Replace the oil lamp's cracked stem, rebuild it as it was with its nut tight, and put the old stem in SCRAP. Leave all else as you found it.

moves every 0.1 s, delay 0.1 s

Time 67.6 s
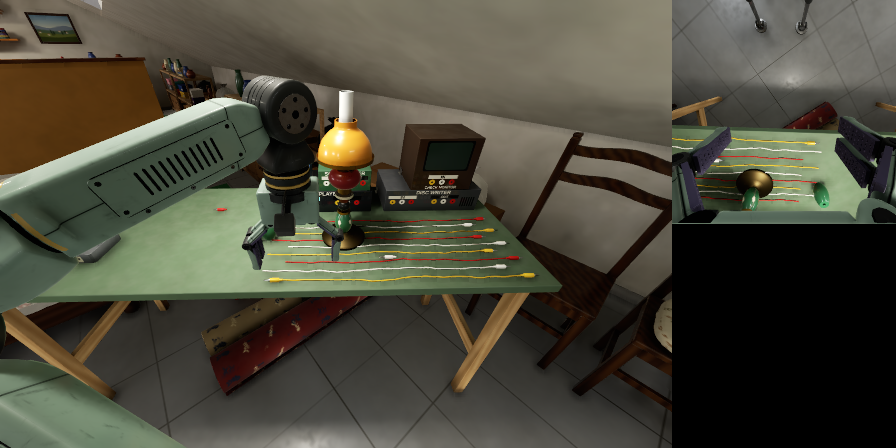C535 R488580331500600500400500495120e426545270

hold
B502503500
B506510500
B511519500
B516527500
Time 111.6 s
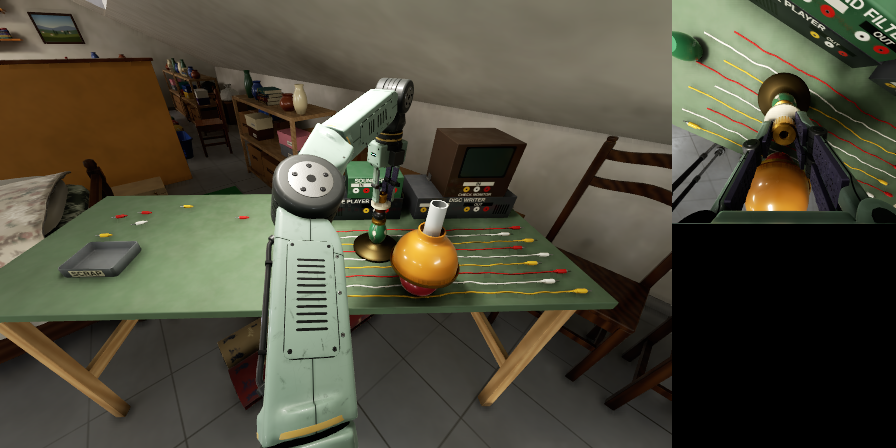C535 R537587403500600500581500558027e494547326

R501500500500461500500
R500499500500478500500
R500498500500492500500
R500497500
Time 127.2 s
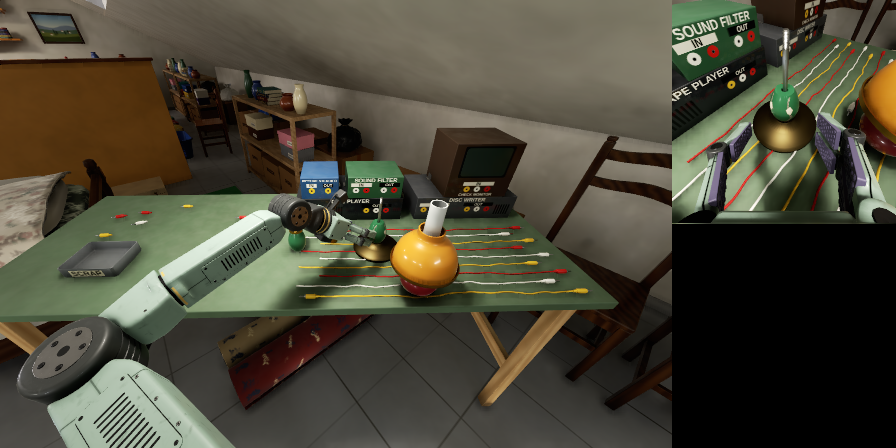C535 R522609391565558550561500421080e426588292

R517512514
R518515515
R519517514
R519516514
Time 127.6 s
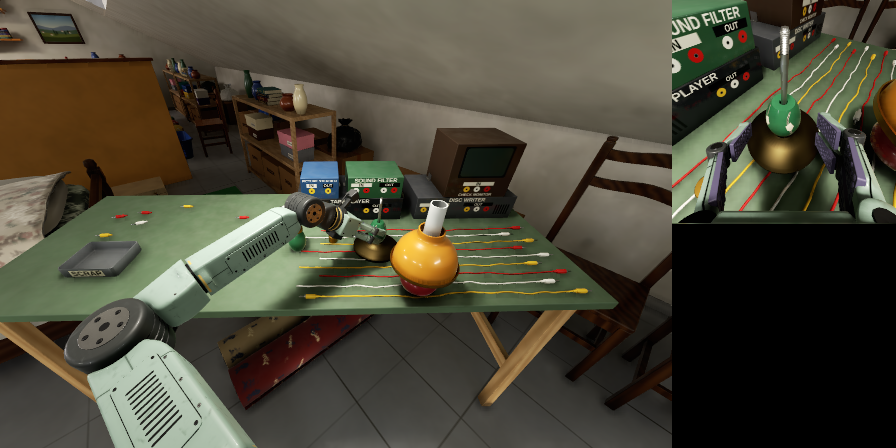C535 R529613397566558548559500419080e431590299

R517515512
R513511510
R507507506
hold
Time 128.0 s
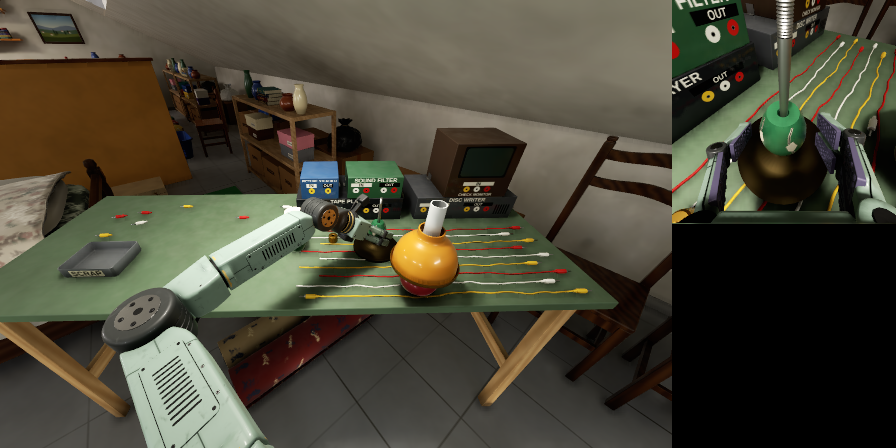C535 R536619402566557548559500420080e436592305

hold
hold
hold
R500500500500500500468
hold
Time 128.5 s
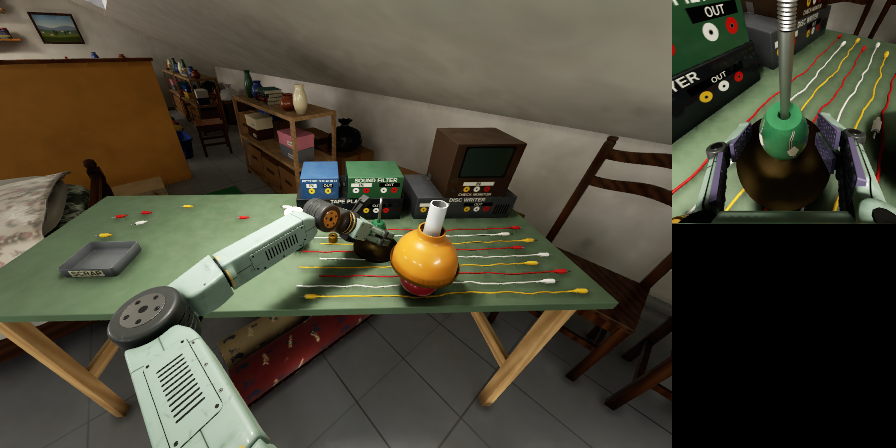C535 R537620403566557549560500420080e436592306

hold
hold
hold
hold
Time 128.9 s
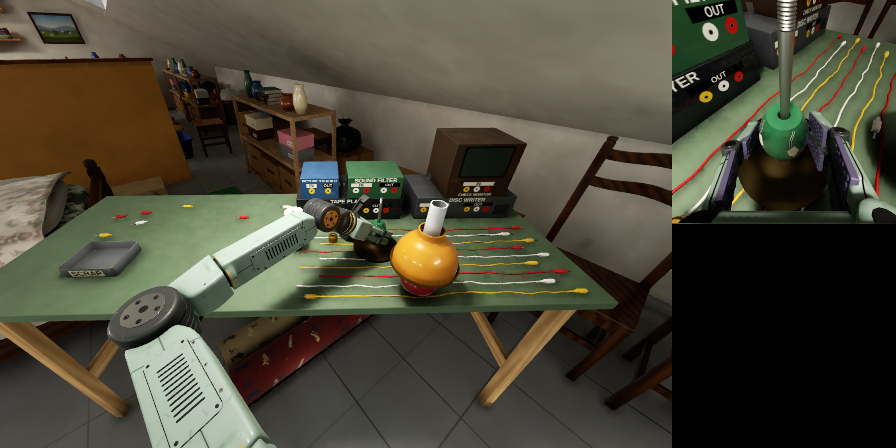C535 R537620403566557549560500420056e436592306

hold
hold
R500498500500500500495
R500491500
R500481500
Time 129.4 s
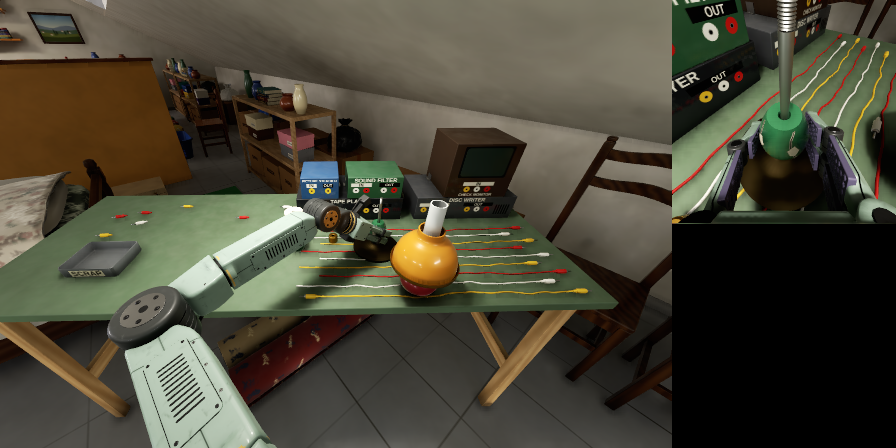C535 R537620403566557549560500420052e436592306

R500468500
R499457500
R500448500
R500447500
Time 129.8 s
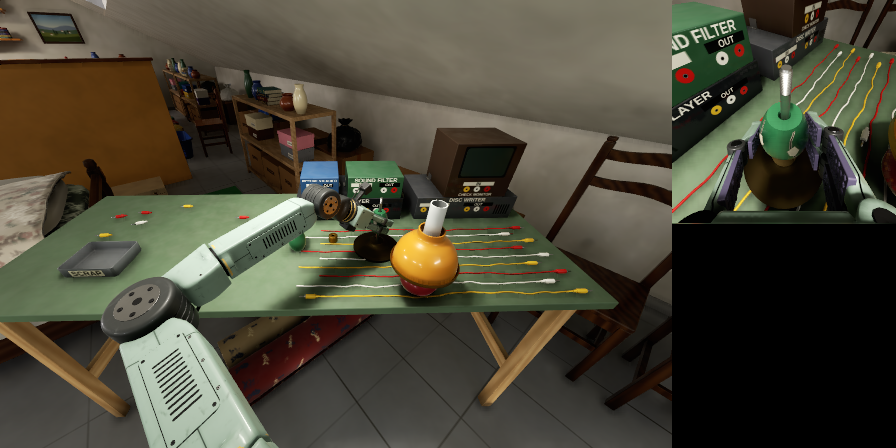C536 R537608403566558549560500420052e437586306

R500448500
R500448500
R497448500501500500500
R493452499501499500500
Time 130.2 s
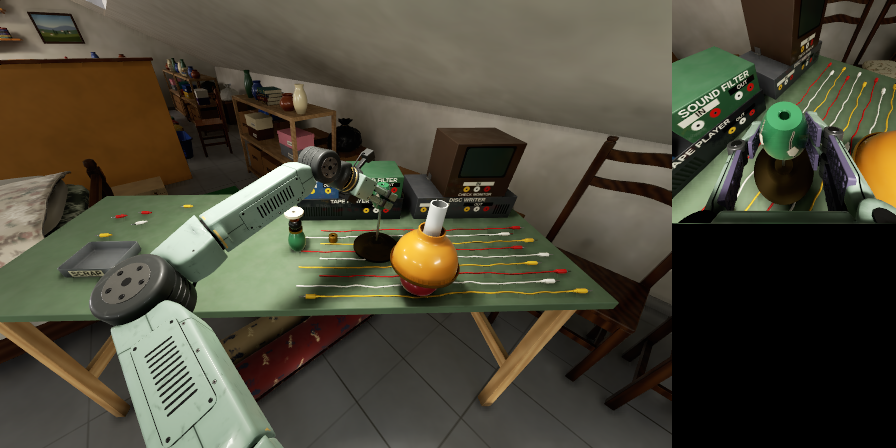C535 R537586403566558548559500420052e439575308

R481465498501496500500
R467481497500492500500
R450495497500489500500
R441503495500487500500
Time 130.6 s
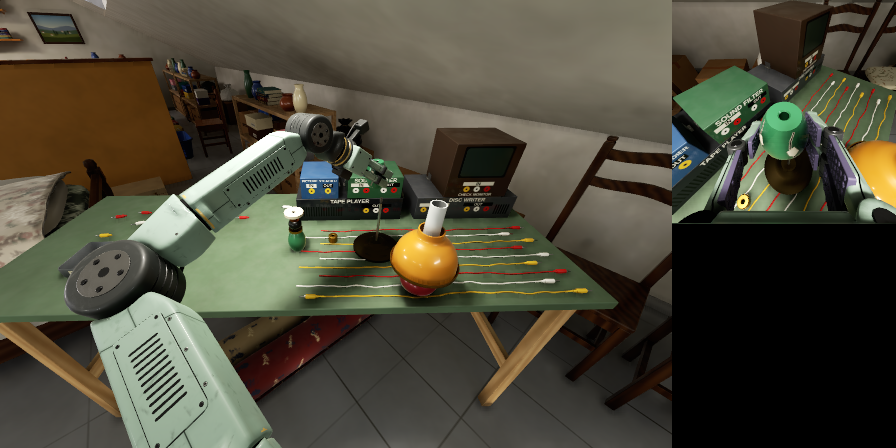C535 R529572402563557553564501423052e437567304

R435507495500485500500
R434507494500485500500
R435507494500485500500
R434508495500485500500
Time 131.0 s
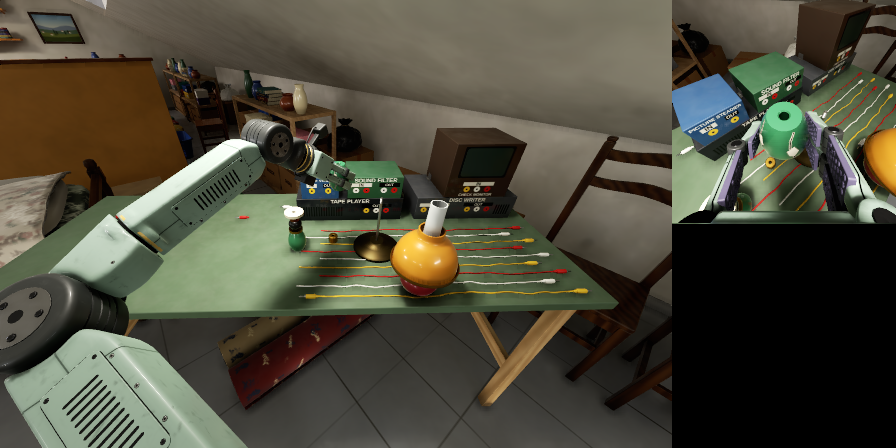C535 R503573400551557564578501438052e426567289

R434508495500485500500
R435508494499485500500
R435507494499485500500
R434507494500485500500
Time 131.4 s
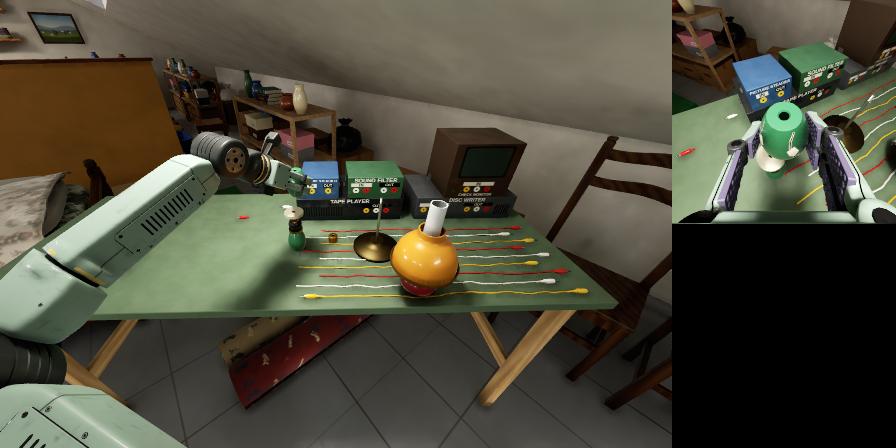C535 R476577398536557574590500456052e419568274

R435507494500485500500
R435507494500485500500
R434507494500485500500
R434507494500485500500
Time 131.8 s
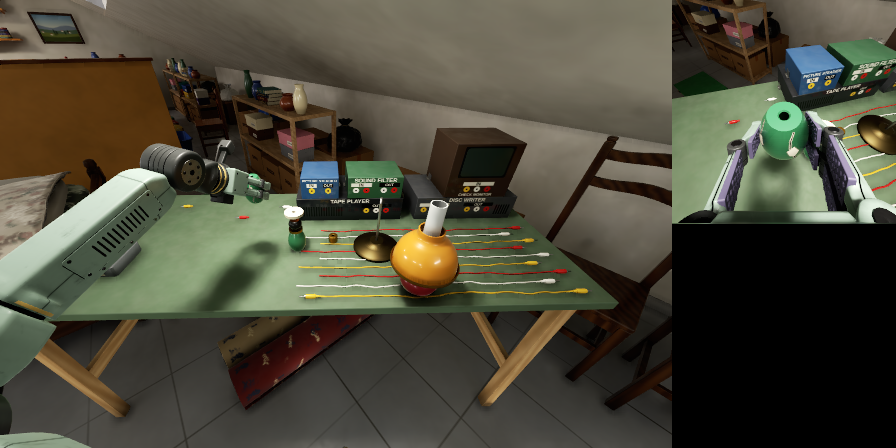C535 R448580396519557580597500477052e416569262

R434507494500485501500
R434507494500484501500
R434507494500484500500
R433507493500484500500
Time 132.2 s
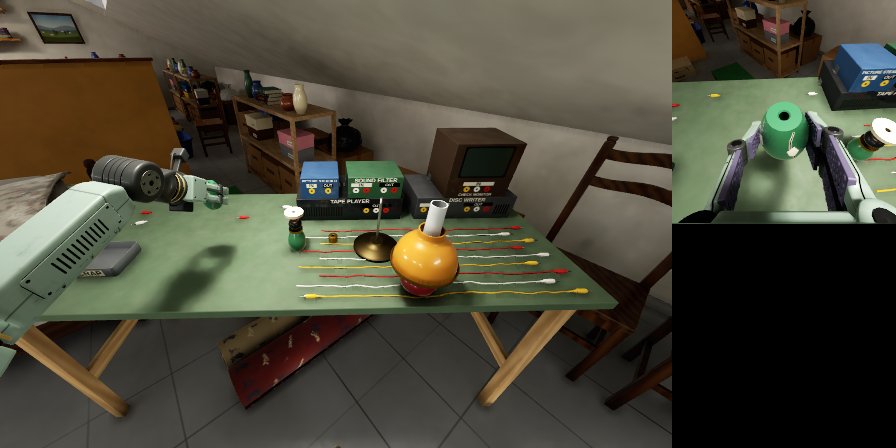C535 R420583394502557582600500498052e414570256

R433507493500485500500
R434507493500485501500
R434507494500484501500
R433507494500484501500
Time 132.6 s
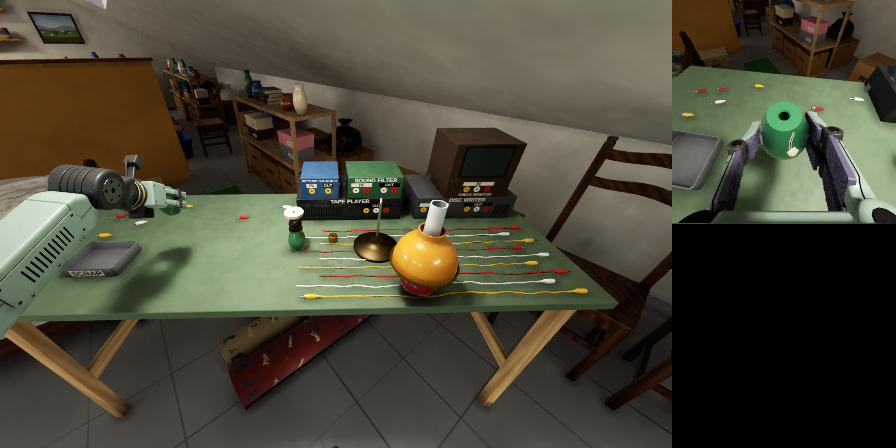C535 R393586391484557580598500519052e414571254

R434506494501484500500
R434507493501484500500
R436508494500485501500
R436511494500485501500
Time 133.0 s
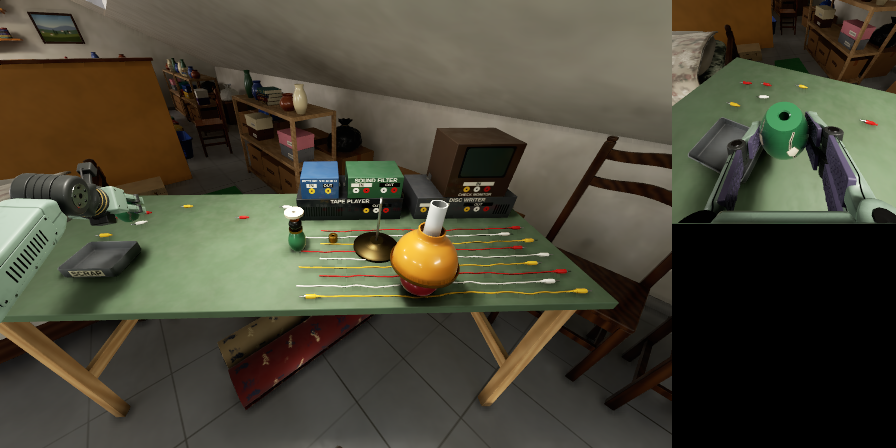C535 R365589389467557575591499541052e415572259

R441519495500486501500
R448528495500488501500
R460538496500490500500
R473542498500493500500
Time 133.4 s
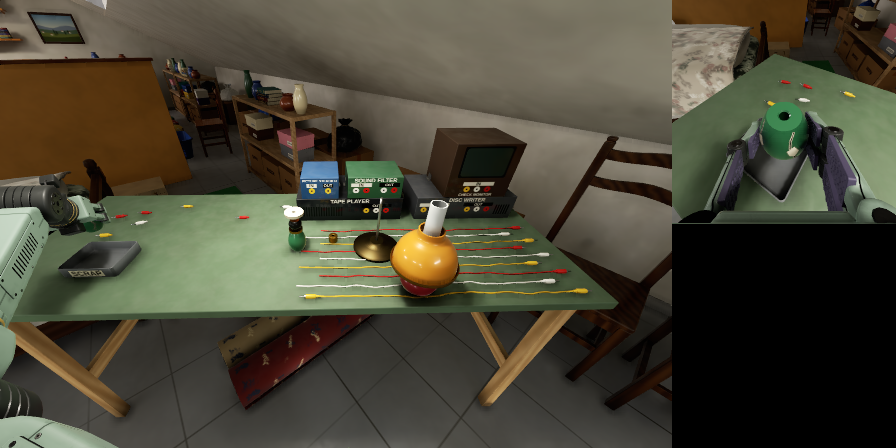C535 R340597386453558567582500558052e416575269

R487536500
R496525501500499501500
R500513501
hold
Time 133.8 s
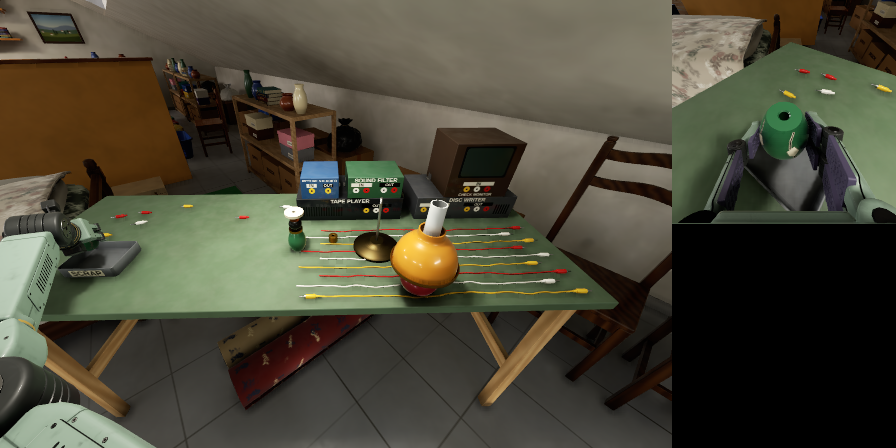C535 R332612385448557564578500563052e417582274

hold
hold
hold
R501507500
R501516500
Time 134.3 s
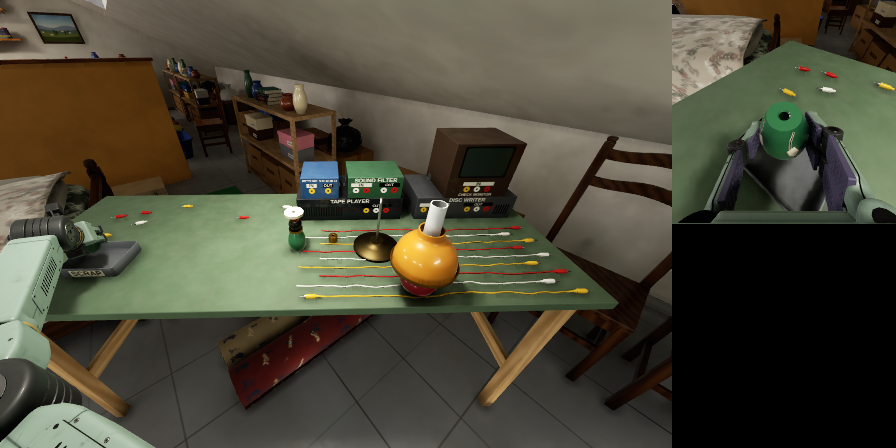C535 R332613386448557564578500563052e417583274

R500525500
R500527500
R500523500
R500514500
